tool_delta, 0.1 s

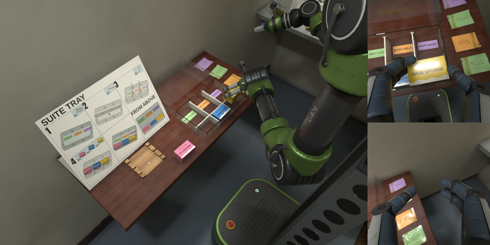R 344 674 1060, -36 64 68, 88 0 47, 44, tips 0 -31 145, 12 30 147, -12 30 147. L 223 789 796, -38 81 44, 82 8 57, 62, tips 0 41 146, 12 -31 146, -12 -45 147. Base. Camera 895, 2 79 62, 100 -2 0

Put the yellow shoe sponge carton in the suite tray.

R500500500500500500499t500500500i500500500m500500500 L495510507497499505484t500491499i500501500m500512499 B500500500
